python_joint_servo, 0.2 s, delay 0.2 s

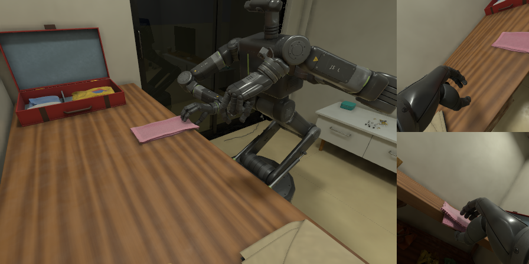R joints 67 24 -105 119 -41 -102 98, 489 -30 5, 81 0 -58, 58 0 81, 44, tips 15 17 124, 21 77 125, 4 76 126, -12 77 122, -27 78 110. L joints 98 72 -65 106 85 -70 15, 535 326 193, 10 -4 -99, -93 35 -10, 30, tips 15 -24 125, 24 -69 125, 6 -69 125, -10 -40 66, -21 -39 59. Torso joints 171. Base. Camera 923 741 471, -46 -73 -51, -85 53 0
right.servo_j([1.170, 0.423, -1.831, 2.078, -0.709, -1.783, 1.707])
right.gripper.move(0.044)
right.move_thumb(0.015, 0.017, 0.124)
right.move_index(0.021, 0.077, 0.125)
right.move_middle(0.004, 0.076, 0.126)
right.move_ring(-0.012, 0.077, 0.122)
right.move_little(-0.027, 0.078, 0.110)
left.servo_j([1.705, 1.249, -1.137, 1.853, 1.478, -1.222, 0.261])
left.gripper.move(0.030)
left.move_thumb(0.015, -0.024, 0.125)
left.move_index(0.024, -0.069, 0.125)
left.move_middle(0.006, -0.069, 0.125)
left.move_ring(-0.010, -0.040, 0.066)
left.move_little(-0.021, -0.039, 0.059)
torso.move(0.171)
base.move(0.000, 0.000, 0.000)

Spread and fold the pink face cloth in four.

right.servo_j([1.185, 0.430, -1.793, 2.110, -0.685, -1.778, 1.668])
right.gripper.move(0.045)
right.move_ring(-0.013, 0.077, 0.122)
left.move_index(0.024, -0.070, 0.126)
